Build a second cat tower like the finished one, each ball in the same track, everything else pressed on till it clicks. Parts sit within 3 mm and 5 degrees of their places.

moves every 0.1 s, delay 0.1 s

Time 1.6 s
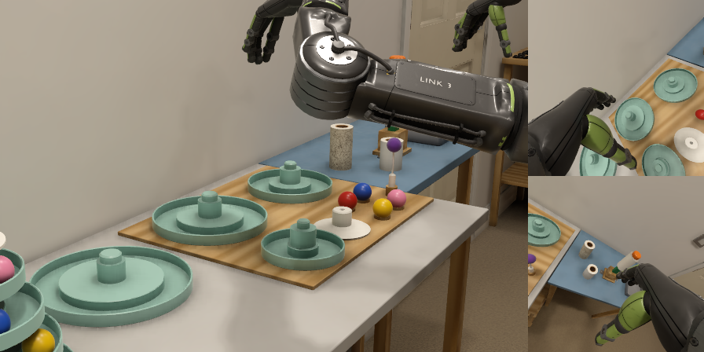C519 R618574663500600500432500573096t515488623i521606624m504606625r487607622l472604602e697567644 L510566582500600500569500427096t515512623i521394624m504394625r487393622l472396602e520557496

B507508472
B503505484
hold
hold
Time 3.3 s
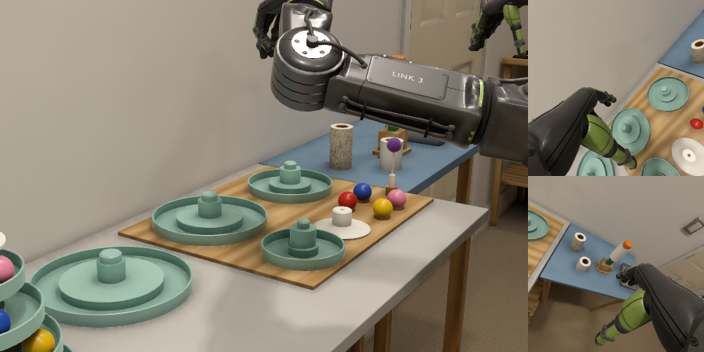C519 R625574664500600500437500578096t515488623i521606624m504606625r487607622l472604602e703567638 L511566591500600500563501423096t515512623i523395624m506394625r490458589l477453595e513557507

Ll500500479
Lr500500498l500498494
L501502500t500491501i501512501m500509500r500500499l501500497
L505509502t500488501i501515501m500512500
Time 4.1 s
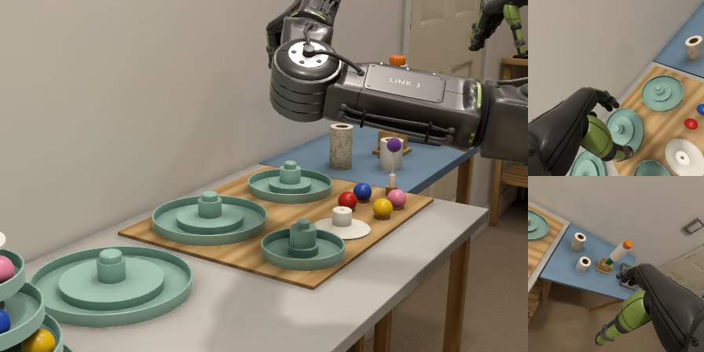C519 R625574664500600500437500578096t515488623i521606624m504606625r487607622l472604602e703567638 L516577595500600500562500422069t515496624i524413625m506410625r490460566l479461560e513561508

L520542513500502500500t500495500m500505500
L520542513500503500500t500494500i500504500r500500499l500500499
L520542513500503500500t500499500i500501500r499500500l501500500e501518509
L520542514500502499500t499500500r500500501e502515511
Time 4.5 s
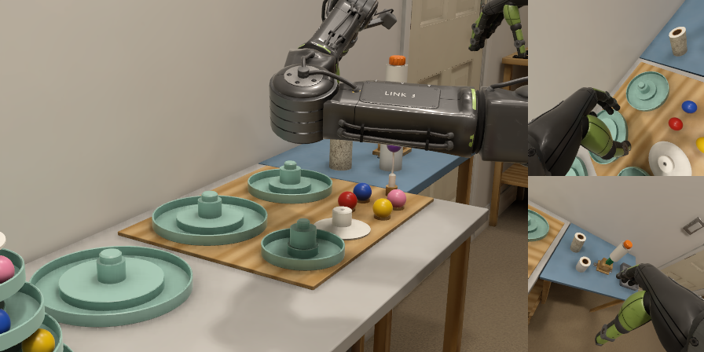C519 R625574664500600500437500578096t515488623i521606624m504606625r487607622l472604602e703567638 L525596601500600500559500419056t515488624i524418625m506417625r490460566l478461559e513570512

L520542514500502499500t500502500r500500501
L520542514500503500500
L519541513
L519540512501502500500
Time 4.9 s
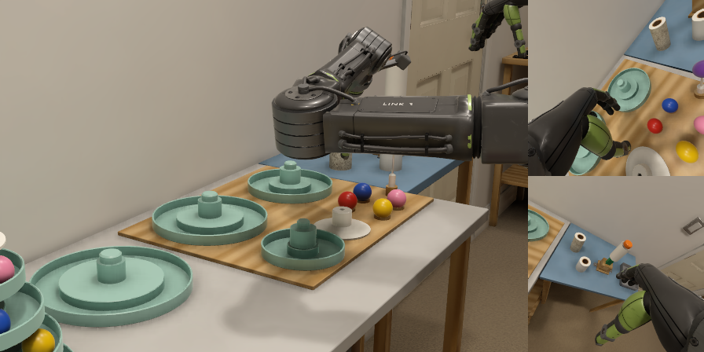C519 R625574664500600500437500578096t515488623i521606624m504606625r487607622l472604602e703568638 L534615608500600499556499417057t515489624i524417625m506417625r490460566l479461560e514578517

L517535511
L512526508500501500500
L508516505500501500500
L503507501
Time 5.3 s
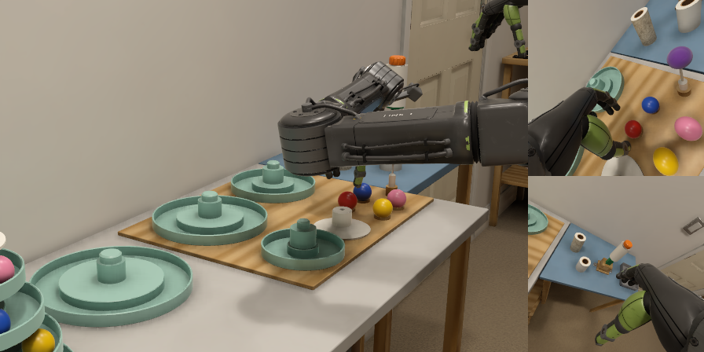C519 R625574664500600500437500578096t515488623i521606624m504606625r487607622l472604602e703568638 L541629612500600499554499416057t515490624i524417625m506417625r490460566l479461560e517586523

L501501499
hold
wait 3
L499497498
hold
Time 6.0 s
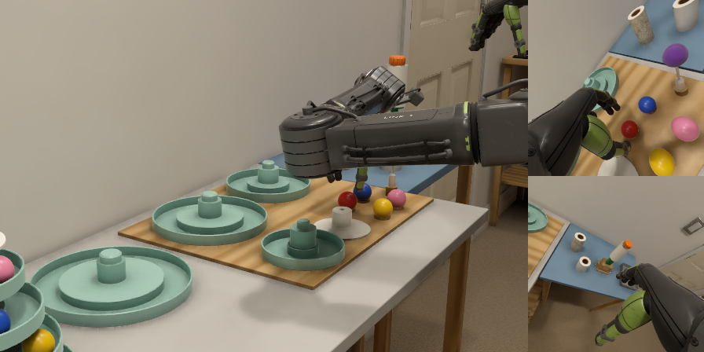C519 R625574664500600500437500578096t515488623i521606624m504606625r487607622l472604602e703568638 L541630613500600500554500416057t515490624i524417625m506417625r490460566l479461560e517587523

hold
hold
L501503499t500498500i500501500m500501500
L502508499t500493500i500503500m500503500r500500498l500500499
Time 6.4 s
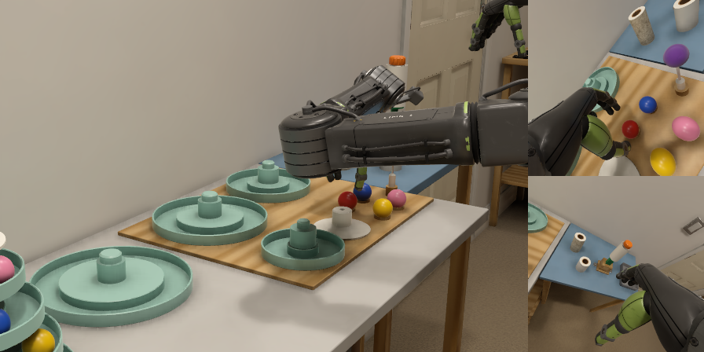C519 R625574664500600500437500578096t515488623i521606624m504606625r487607622l472604602e703568638 L541630613500600500554500416057t515490624i524417625m506417625r490460566l479461560e517587523

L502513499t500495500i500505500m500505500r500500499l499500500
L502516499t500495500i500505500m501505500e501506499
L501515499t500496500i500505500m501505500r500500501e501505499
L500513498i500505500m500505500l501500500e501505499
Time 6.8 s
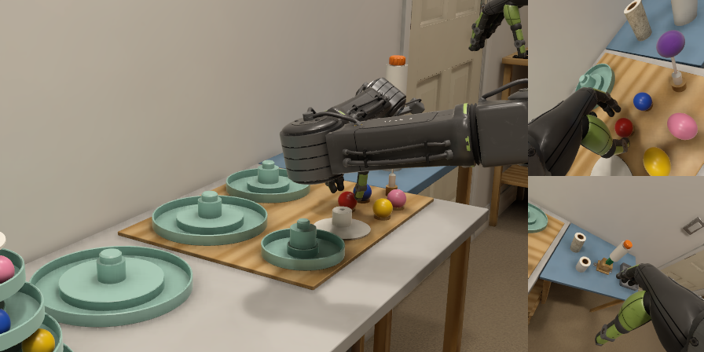C519 R625574664500600500437500578096t515488623i521606624m504606625r487607622l472604602e703568638 L542636613500600500554500416047t515484624i524422625m506422625r490460565l478461560e518590523

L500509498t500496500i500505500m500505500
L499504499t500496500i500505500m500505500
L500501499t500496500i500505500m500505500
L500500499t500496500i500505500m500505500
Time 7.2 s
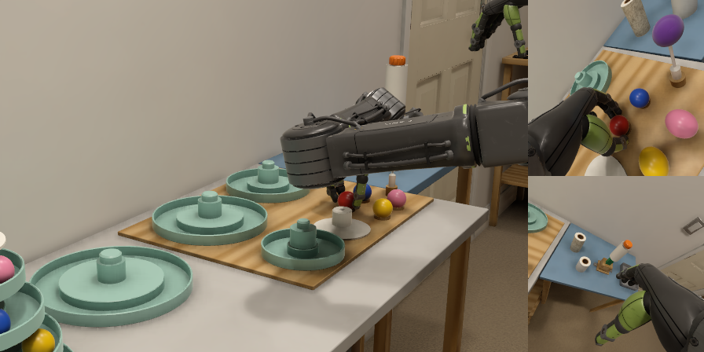C519 R625574664500600500437500578096t515488623i521606624m504606625r487607622l472604602e703567638 L542640613500600500554500416036t515480625i524428625m506428625r490460566l479461560e518591523

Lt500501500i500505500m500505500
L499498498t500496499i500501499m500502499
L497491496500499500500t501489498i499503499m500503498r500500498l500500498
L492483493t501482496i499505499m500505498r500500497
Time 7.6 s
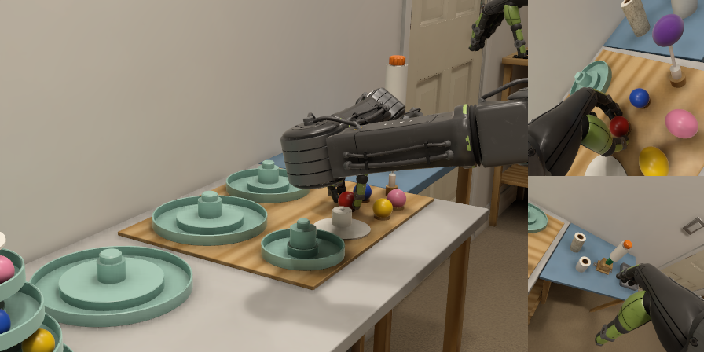C519 R625574664500600500437500578096t515488623i521606624m504606625r487607622l472604602e703567638 L542639612500600500554500416034t515480625i524431625m506431625r490460566l479461560e518591523

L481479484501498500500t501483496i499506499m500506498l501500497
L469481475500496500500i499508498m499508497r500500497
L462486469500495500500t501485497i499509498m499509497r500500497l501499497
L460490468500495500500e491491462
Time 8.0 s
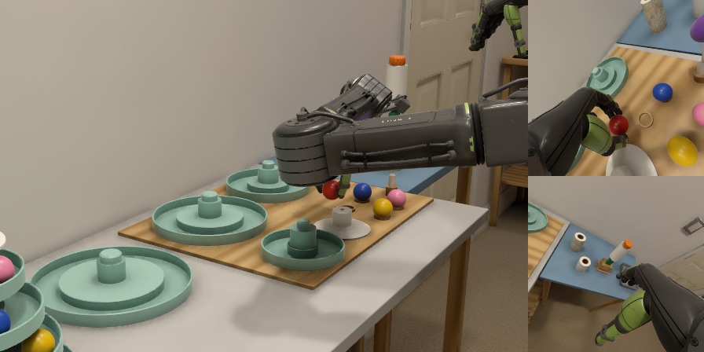C519 R625574664500600500437500578096t515488623i521606624m504606625r487607622l472604602e703567638 L532631605500600500558500418031t515477624i524431625m506430625r490460562l479461557e515588515

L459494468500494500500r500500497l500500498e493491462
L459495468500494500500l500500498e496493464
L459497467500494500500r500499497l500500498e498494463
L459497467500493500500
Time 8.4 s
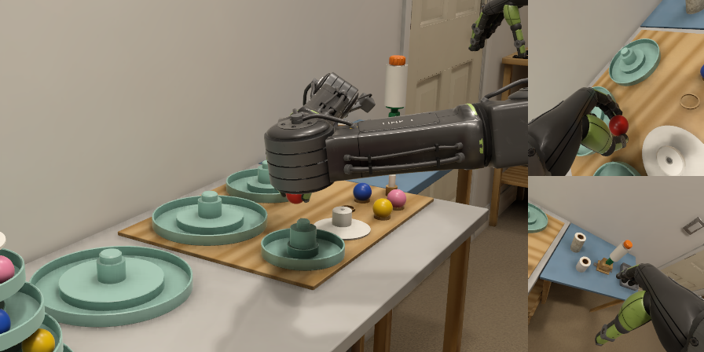C519 R625574664500600500437500578096t515488623i521606624m504606625r487607622l472604602e703568638 L513629591500600500565500424031t515478624i524431625m506431625r490460559l479460554e512584498

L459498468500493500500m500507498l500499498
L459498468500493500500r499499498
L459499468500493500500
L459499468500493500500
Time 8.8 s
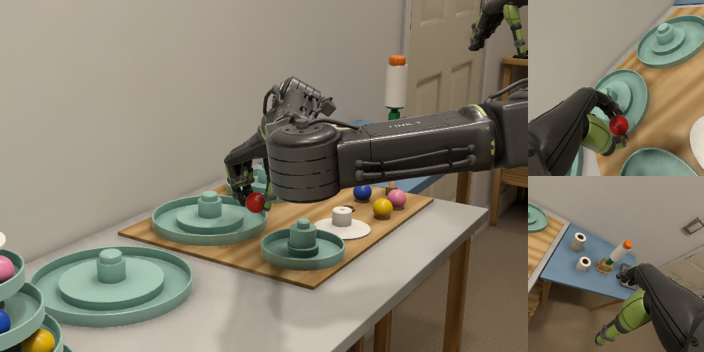C519 R625574664500600500437500578096t515488623i521606624m504606625r487607622l472604602e703567638 L494629577500600500573500431031t515477624i524431625m506431625r490459557l479459552e512582484

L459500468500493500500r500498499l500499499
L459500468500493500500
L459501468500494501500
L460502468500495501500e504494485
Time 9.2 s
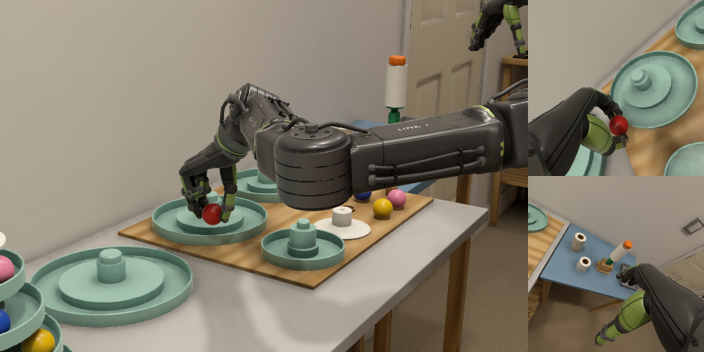C519 R625574664500600500437500578096t515488623i521606624m504606625r487607622l472604602e703567638 L476629563500600500579500439031t515477624i524431625m506431625r490457556l478458551e514581474

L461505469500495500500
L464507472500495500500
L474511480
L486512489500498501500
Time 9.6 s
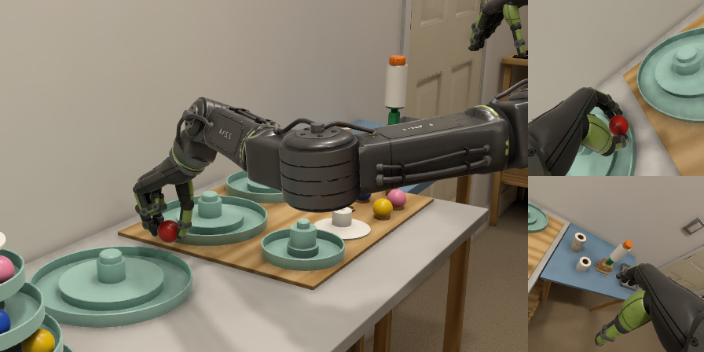C519 R625574664500600500437500578096t515488623i521606624m504606625r487607622l472604602e703567638 L459632551500600500583500445031t515477624i524431625m506431625r490457556l478458551e515580469

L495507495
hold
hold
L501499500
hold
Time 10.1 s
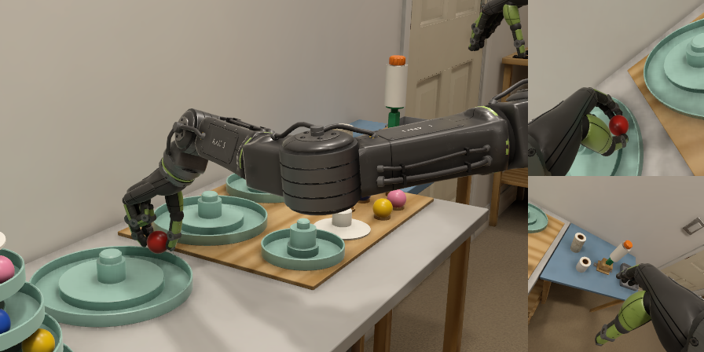C519 R625574664500600500437500578096t515488623i521606624m504606625r487607622l472604602e703567638 L456635549500600500584500446031t515477624i524431625m506431625r490457556l478458551e516581469

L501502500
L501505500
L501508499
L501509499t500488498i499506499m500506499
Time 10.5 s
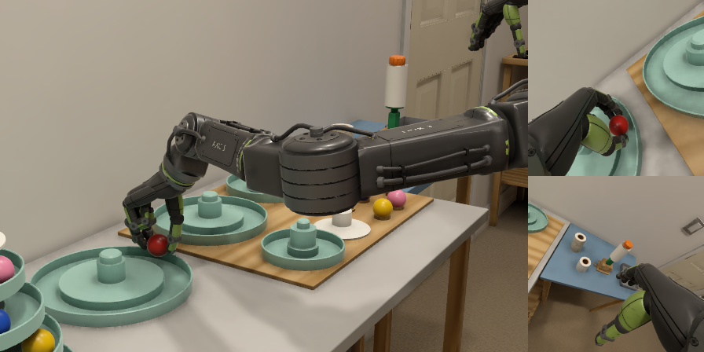C519 R625574664500600500437500578096t515488623i521606624m504606625r487607622l472604602e703567638 L456637549500600500584500446031t515477624i524431625m506431625r490457556l478458551e516581469

L501507500t500496500i500502500m500502500
L501504500t500501500i500499500m500499500
Lt500503500i500497500m500497500
Lt500505500i500495500m500495500
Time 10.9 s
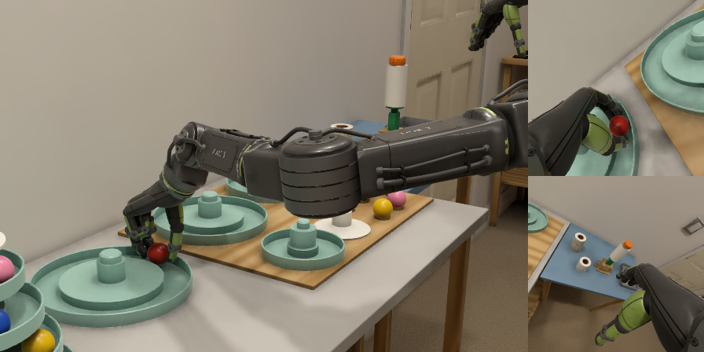C519 R625574664500600500437500578096t515488623i521606624m504606625r487607622l472604602e703567638 L456641549500600500584500446034t515479625i524430626m506430626r490457556l478458551e516582469

L501497500t500505500i500493500m500493500r500502504l500501504
L501495501t500503500i500495500m500495500r500501504l500501503
L502488504r500502507l501502506
L505482509l500500503
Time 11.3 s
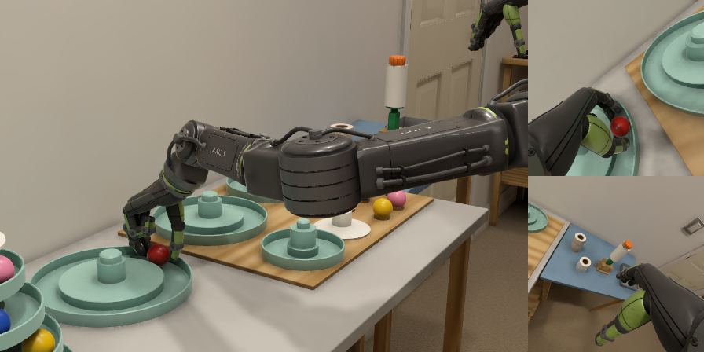C519 R625574664500600500437500578096t515488623i521606624m504606625r487607622l472604602e703567638 L456639549500600500584500446045t515484625i524423626m506423626r490458559l478459554e516582469

L511478522r500500504l500500503
L515478534500499500500t500505500i500495500m500495500r500500502l500500502
L518480542r500500502
L519483544500498500500e493498533
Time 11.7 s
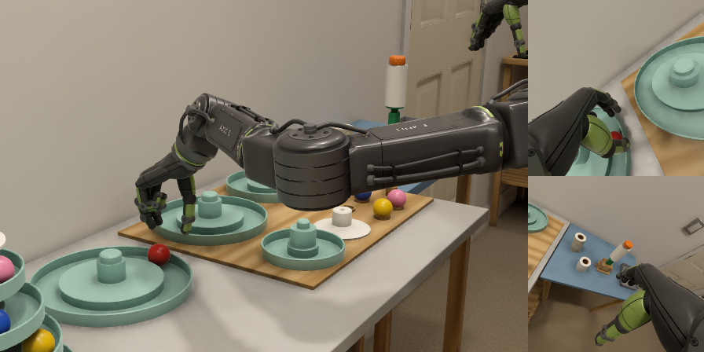C519 R625574664500600500437500578096t515488623i521606624m504606625r487607622l472604602e703567638 L461631560500600500584500446050t515486625i524421626m506421626r490459564l478460558e514582475

L520485545r500500502l501500501e494496536
L520487545500499500500i500499500
L520490544500499500500
L518493541l500501501
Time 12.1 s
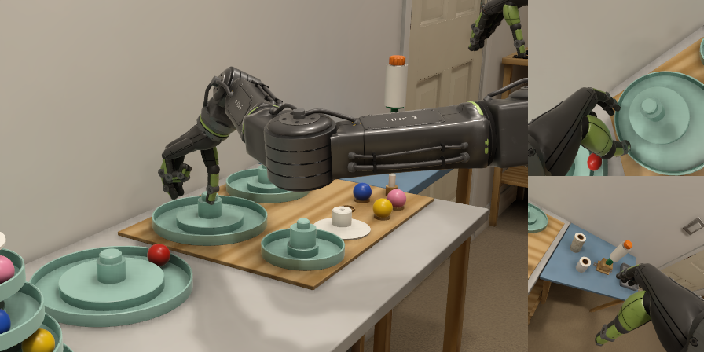C519 R625574664500600500437500578096t515488623i521606624m504606625r487607622l472604602e703567638 L470625581500600500585500448055t515489625i524418626m506418626r490459566l479460559e511581491

L514498532
L509502520500499500500
L505502509
hold
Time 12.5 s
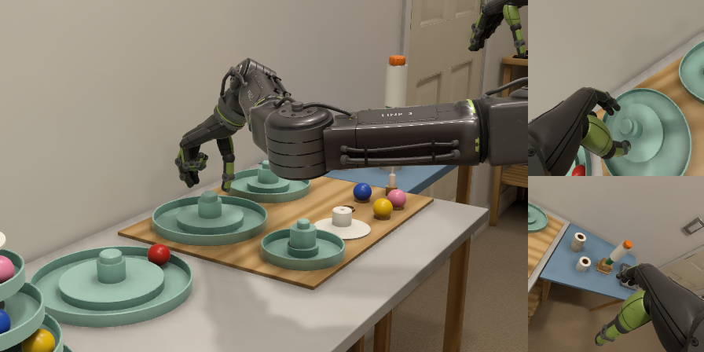C519 R625574664500600500437500578096t515488623i521606624m504606625r487607622l472604602e703567638 L476625593500600500586500449056t515489625i524418626m506418626r490459566l479461560e512581504

hold
hold
L500505499
L499511499
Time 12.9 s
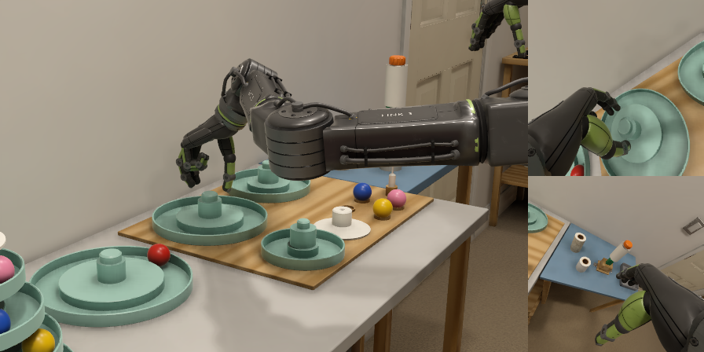C519 R625574664500600500437500578096t515488623i521606624m504606625r487607622l472604602e703567638 L476625593500600500586500449056t515489625i524418626m506418626r490459566l479461560e512582505

L499516499
L500519500t500495500i500505500m500505500
L501518499
L501515499i500505500m500505500
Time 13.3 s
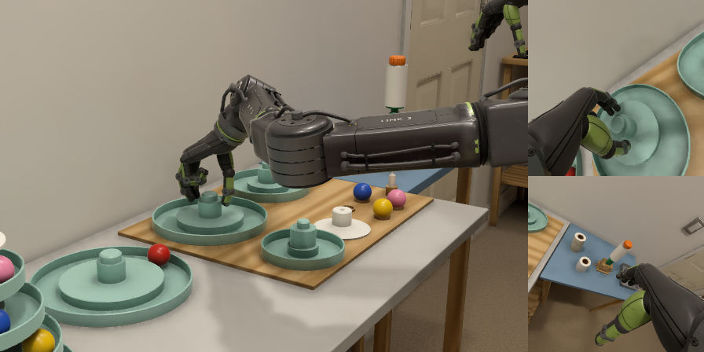C519 R625574664500600500437500578096t515488623i521606624m504606625r487607622l472604602e703567638 L475633593500600500586499449052t515487625i524420626m506420626r490459566l479461560e512585505

L500510499t500496500i500505500m500506500e500500501
L500506499t500496500i500505500m500506500e500499500
Lt500496500i500506500m500506500
Lt500499500i500506500m500506500
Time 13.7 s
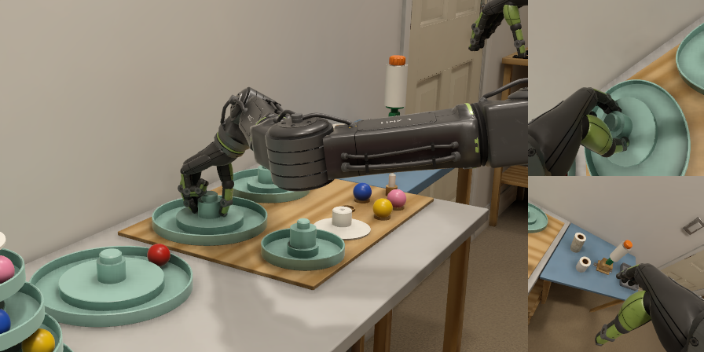C519 R625574664500600500437500578096t515488623i521606624m504606625r487607622l472604602e703567638 L475637593500600500586500449041t515482625i524426626m506427626r490459566l479461560e512586505

Lt501494499i500503499m500504499
Lt502479495i499509497m500509496r500500497l500499498
Lt503465489i498514496m500514494l501500497
L501497499t503462487i498517495m500516493r500500497l501499497
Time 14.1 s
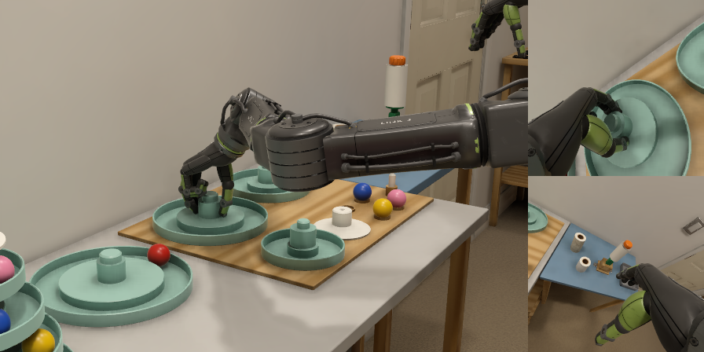C519 R625574664500600500437500578096t515488623i521606624m504606625r487607622l472604602e703567638 L475637593500600500586500449037t515481624i524429625m506429625r490459565l478461559e512586504

L500488497t503463487i498518495m499518493r500500497l501499497
L497478493r500500497
L491470481r500500497l500500498
L484468468501501500500i497519495r500500497l500500498
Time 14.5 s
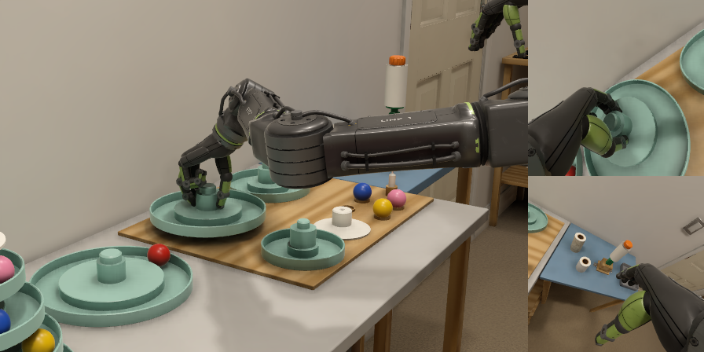C519 R625574664500600500437500578096t515488623i521606624m504606625r487607622l472604602e703567638 L474632591500600500586500449036t515479624i524428625m505429625r490459561l479460555e512584503

L478473458
L477480454500501500500r500499497l500499498
L476485453
L475488452500501500500
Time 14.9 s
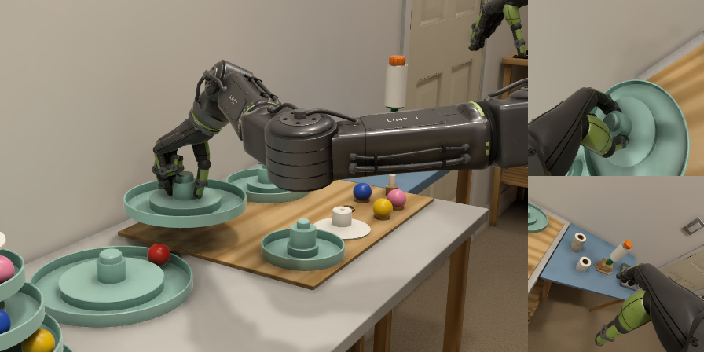C519 R625574664500600500437500578096t515488623i521606624m504606625r487607622l472604602e703567638 L464621573500600500586500448036t515479624i523428625m505429625r490459558l479459553e511580489

L475491451r499499498l500499498e505492468
L475491451500501500500
L475492452500502500500
L475495452
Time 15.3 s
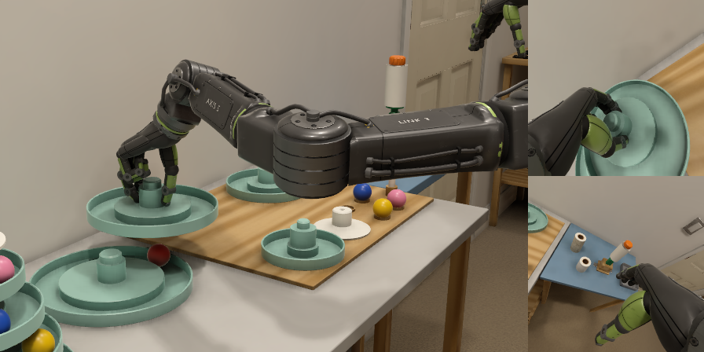C519 R625574664500600500437500578096t515488623i521606624m504606625r487607622l472604602e703568638 L452618552500600500585500447036t515479624i523428625m505429625r490458556l478458551e513577475

L476499453
L478502456
L484507468
L491510481500501500500
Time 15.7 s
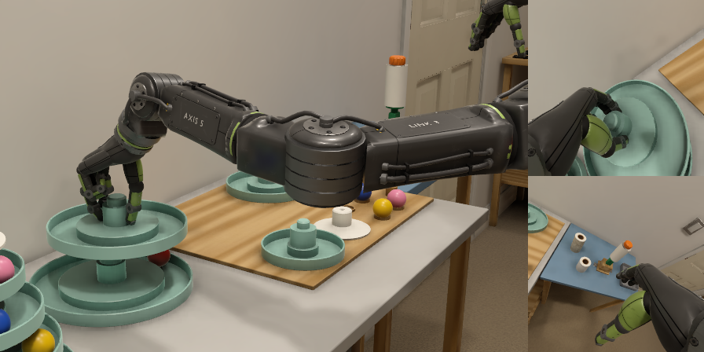C519 R625574664500600500437500578096t515488623i521606624m504606625r487607622l472604602e703568638 L442619532500600500584500446036t515479624i523428625m505429625r490458556l478458551e516577466

L497507492
hold
hold
hold
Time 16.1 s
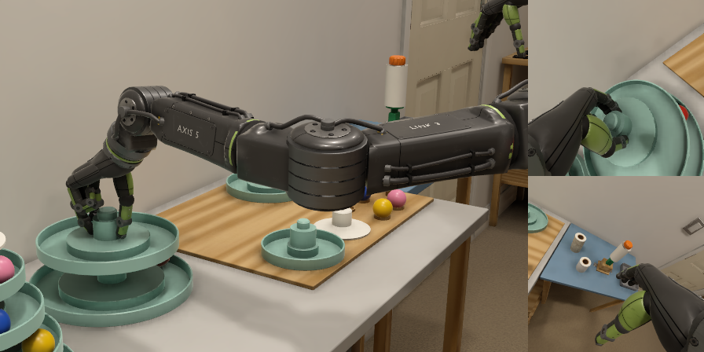C519 R625574664500600500437500578096t515488623i521606624m504606625r487607622l472604602e703568638 L440622529500600500584500445036t515479624i523428625m505429625r490458556l478458551e517577465

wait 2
L502498501
L503498501
hold
Lt502464487m501518493r500499500
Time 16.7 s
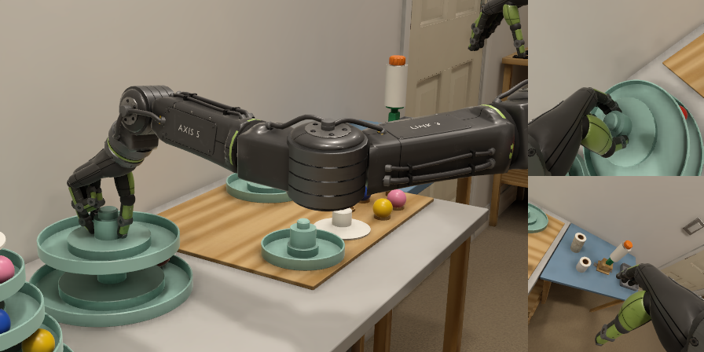C519 R625574664500600500437500578096t515488623i521606624m504606625r487607622l472604602e703568638 L440622529500600500584500446036t515479624i523428625m505429625r490458556l478458551e517577464

hold
hold
L499498499
L498499499
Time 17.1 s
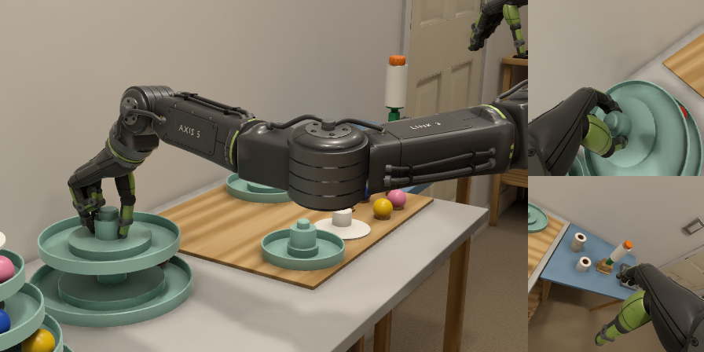C519 R625574664500600500437500578096t515488623i521606624m504606625r487607622l472604602e703568638 L440622529500600500584500446036t514479624i524429625m506429625r490457556l478458551e517577464

L498500499
L499502499
L501505500
L501507500
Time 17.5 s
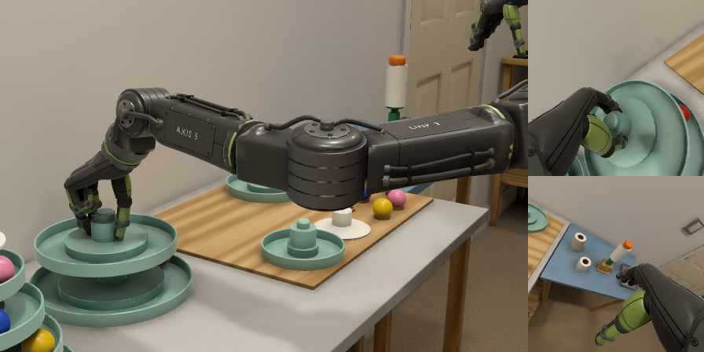C519 R625574664500600500437500578096t515488623i521606624m504606625r487607622l472604602e703568638 L439623528500600500584500446036t513479624i524429625m507429625r490457556l478458551e517578465

L501508500t505464488
L501510499
L501516499500500500500
L501522499
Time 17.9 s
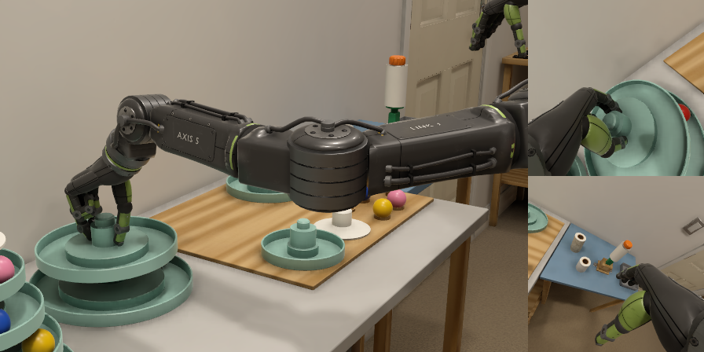C519 R626574664500600500437500578096t515488623i521606624m504606625r487607622l472604602e703567638 L439625529500600500584501446036t513479624i524429625m507429625r490457556l478458551e517578465

L501527499
L500530499
L500531499
hold
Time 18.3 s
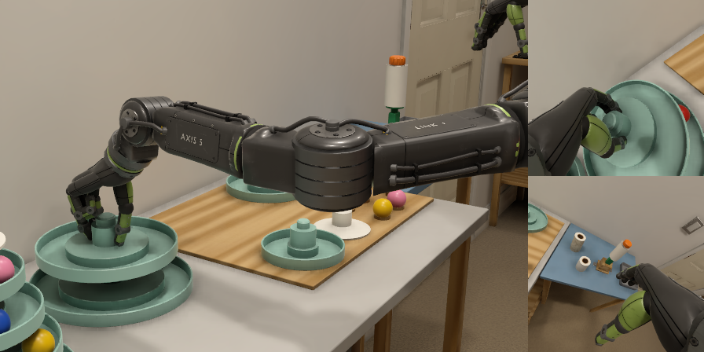C519 R627574664499600500437500578096t515488623i521606624m504606625r487607622l472604602e703567639 L439625529499600502584502446036t512479624i524429625m507429625r490457556l478458551e517579465

hold
hold
L500519499
L500507498
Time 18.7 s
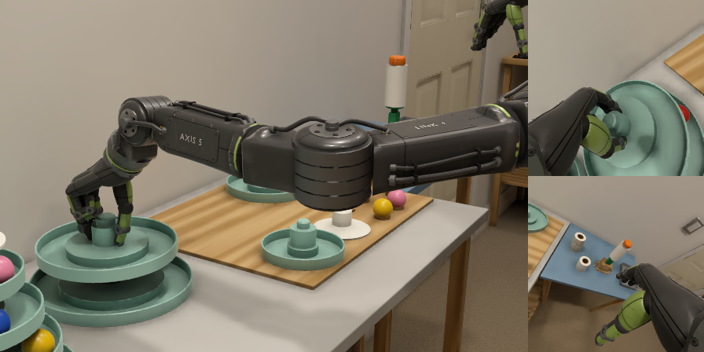C519 R626574664500600500437500578096t515488623i521606624m504606625r487607622l472604602e702567639 L439625529499600502584502446036t512480624i524429625m507429625r490457556l478458551e516579466

L500500499
L502496499
L504495499
L505496499
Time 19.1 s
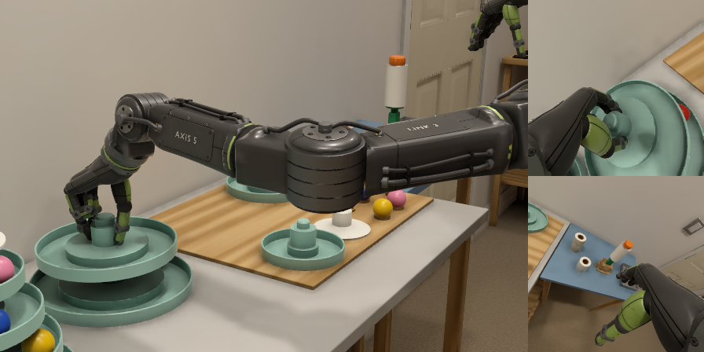C519 R625574664500600500437500578096t515488623i521606624m504606625r487607622l472604602e703568638 L439624529501600500584499446036t513480624i524429625m507429625r490457556l478458551e517578465

L504499500
L502504500
L501508499
L501510499
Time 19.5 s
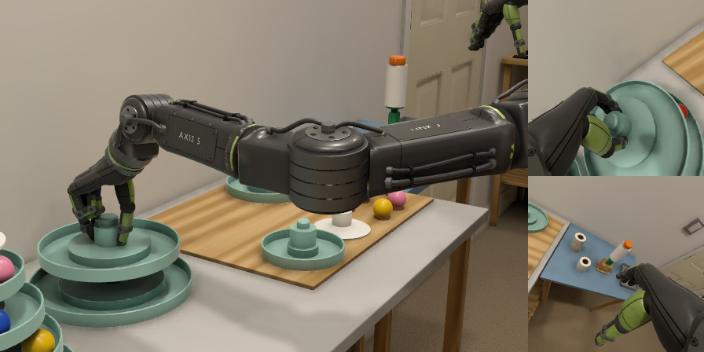C519 R625574664500600500437500578096t515488623i521606624m504606625r487607622l472604602e703568638 L440625529500600500584500446036t513480624i524429625m507429625r490457556l478458551e517578464

L501511499
L501514499e499499501
L501519499t504464488i498518495
L501522499
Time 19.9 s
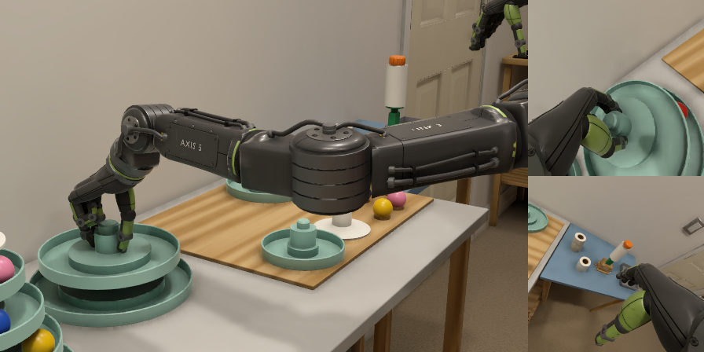C519 R626574664500600500437500578096t515488623i521606624m504606625r487607622l472604602e703567639 L440628529499600501584502446036t513480624i524429625m507429625r490457556l478458551e517578464

L500523499
hold
hold
L500514499t504472493i498514497m499514496
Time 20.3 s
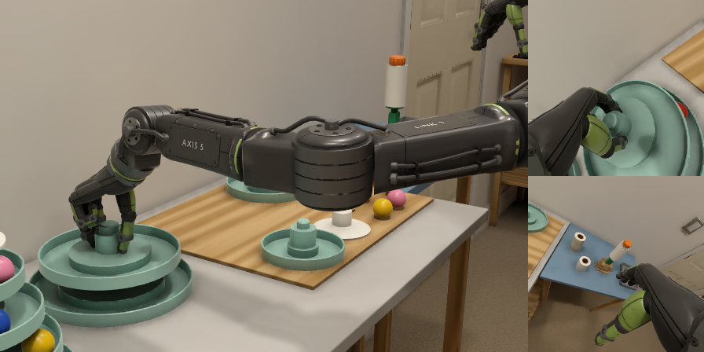C519 R626574664500600500437500578096t515488623i521606624m504606625r487607622l472604602e703567639 L440628529499600502584502446036t513480624i524429625m507429625r490457556l478458551e517578464

L500506499t501490498i499505499m500505499
L501501499t500501500i500499500m500499500
L501498499t500503500i500497500m500497500
L501496499t500504500i500495500m500495500
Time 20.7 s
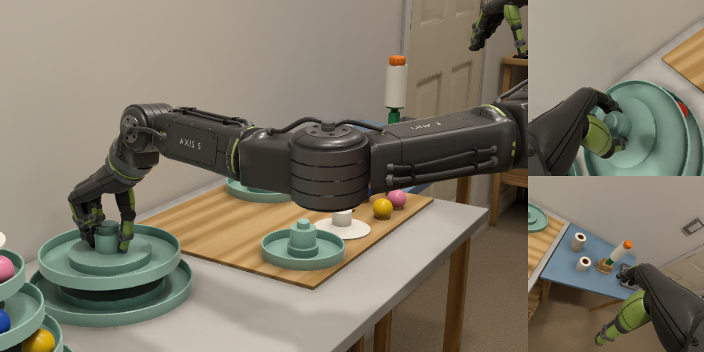C519 R625574664500600500437500578096t515488623i521606624m504606625r487607622l472604602e703568638 L440628529500600500584500446038t513481624i524428625m506428625r490457556l478458551e517578464

L502495500t501509500i500489500m500489500r500502504l500502504
L506490505t501507500i500491500m500491500r500501504l500501503
L511486512t502504500m500495500r500502507l501502506
L521487524500501500500i499499500l501501502
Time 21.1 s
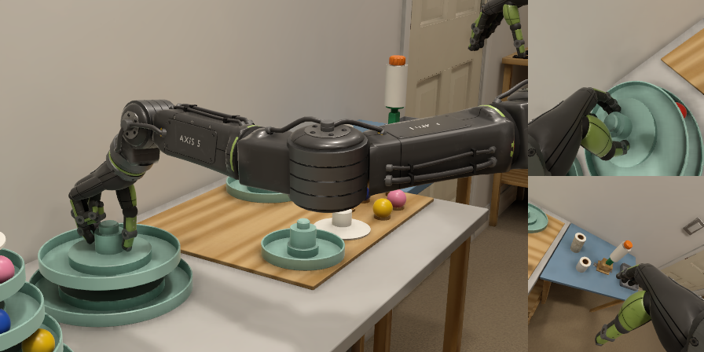C519 R625574664500600500437500578096t515488623i521606624m504606625r487607622l472604602e703568639 L441626530500600500584500446055t514489624i524419625m506419625r490459559l478460553e517578464

L531491534t501497500r500501506l501501505
L537494539500501500500t501490500i499504500m500503500r500500503
L539496540500502500500t500497500i500503500r500500502
L540498539500502500500t500489499i500506500m500506499r500500499
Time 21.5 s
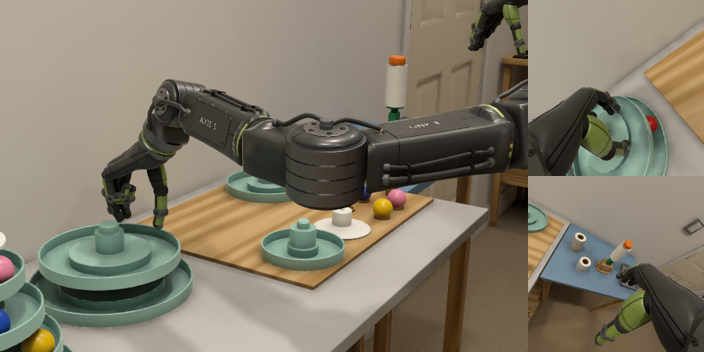C519 R625574664500600500437500578096t515488623i521606624m504606625r487607622l472604602e703567638 L453622543500600500583500445053t515487624i523418625m506418625r490460565l479461558e516578466

L540500537500502500500t500502500i500501500m500501500r500500501
L541500535500502500500e495501515
L542500534499502500500i500498500r500500501e494499519
L544500533500502500500
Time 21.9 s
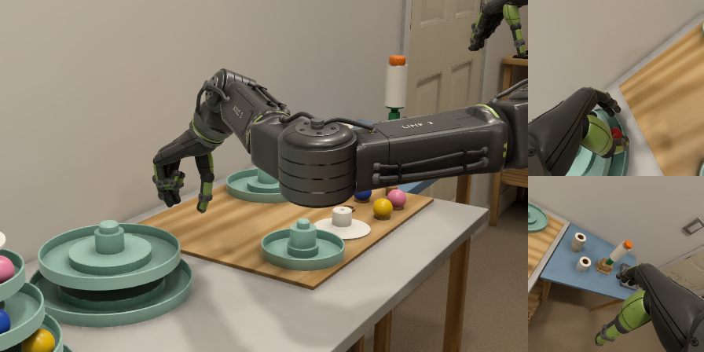C519 R625574664500600500437500578096t515488623i521606624m504606625r487607622l472604602e703567638 L470622560500600500581500442046t515483624i523422625m506421625r490460566l479461559e514579472

L545501532500503500500
L545502530
L546502529500502500500
L547502527500503500500
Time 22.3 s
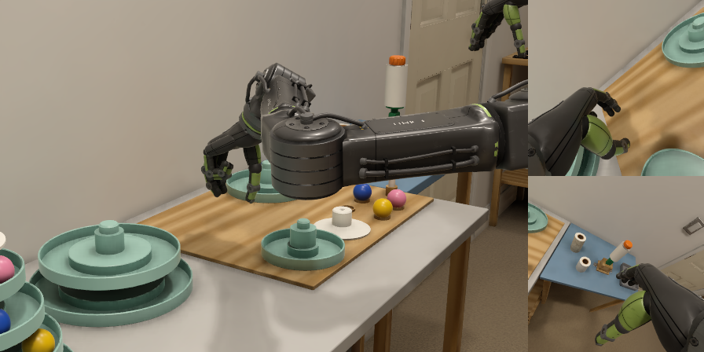C519 R625574664500600500437500578096t515488623i521606624m504606625r487607622l472604602e703568639 L490623574500600500579500439050t515485624i523421625m506421625r490460566l479461559e512580481

L548502526500503500500
L549502524500502500500e499501534
L550502522500502499500
L550501521500502500500
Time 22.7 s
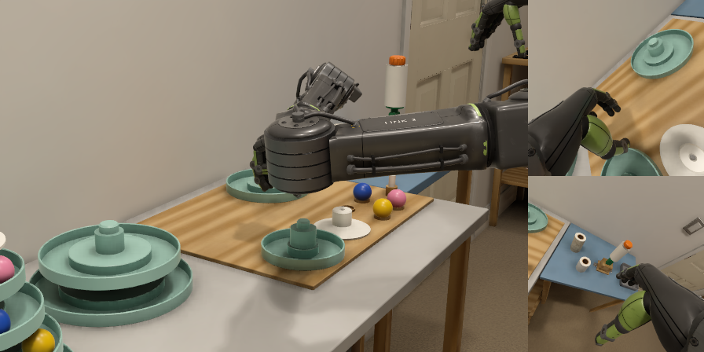C519 R625574664500600500437500578096t515488623i521606624m504606625r487607622l472604602e703568638 L511624586499600500577500436050t515485624i523421625m506421625r490460566l479461559e511582494

L551503519500502500500
L551503518500502500500
L551504517500502500500e510505542
L551505515500502500500e512504541
